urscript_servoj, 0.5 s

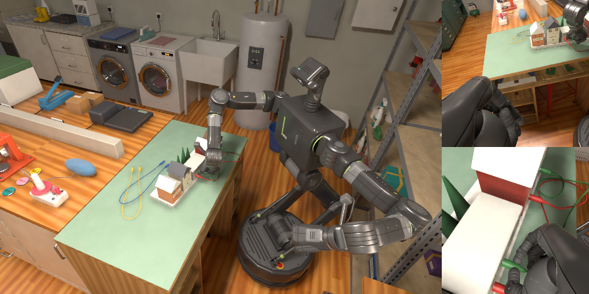R joints 100 12 -119 87 -87 92 42, 482 -123 901, 49 -12 -86, -70 -64 -31, 0, tips 18 35 106, 18 56 108, 6 45 63, -10 43 56, -22 42 51. L joints 94 95 -70 89 127 -90 -21, 331 470 1132, -21 -35 -91, -86 50 0, 0, tips 21 -44 80, 18 -47 124, 6 -44 74, -10 -41 67, -22 -39 60. Torso joints 308. Base. Camera 736 817 1865, -28 -73 -63, -94 34 2
servoj([1.7460, 0.2078, -2.0733, 1.5180, -1.5197, 1.5998, 0.7299]) # right
rq_move(254) # right
set_thumb([0.018, 0.035, 0.106]) # right
set_index([0.018, 0.056, 0.108]) # right
set_middle([0.006, 0.045, 0.063]) # right
set_ring([-0.010, 0.043, 0.056]) # right
set_little([-0.022, 0.042, 0.051]) # right
servoj([1.6327, 1.6554, -1.2265, 1.5570, 2.2229, -1.5660, -0.3580]) # left
rq_move(255) # left
set_thumb([0.021, -0.044, 0.080]) # left
set_index([0.018, -0.047, 0.124]) # left
set_middle([0.006, -0.044, 0.074]) # left
set_ring([-0.010, -0.041, 0.067]) # left
set_little([-0.022, -0.039, 0.060]) # left
set_torso([0.308])
set_base([0.000, 0.000, 0.0000])

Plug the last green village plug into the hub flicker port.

servoj([1.7560, 0.2134, -2.0686, 1.5287, -1.5146, 1.6074, 0.7335]) # right
rq_move(229) # right
set_thumb([0.018, 0.027, 0.108]) # right
set_index([0.017, 0.064, 0.108]) # right
set_middle([0.006, 0.044, 0.067]) # right
set_ring([-0.010, 0.041, 0.059]) # right
set_little([-0.022, 0.041, 0.054]) # right
set_thumb([0.022, -0.044, 0.080]) # left
set_index([0.018, -0.048, 0.125]) # left
set_ring([-0.010, -0.040, 0.067]) # left
set_base([0.000, 0.000, 0.0001])
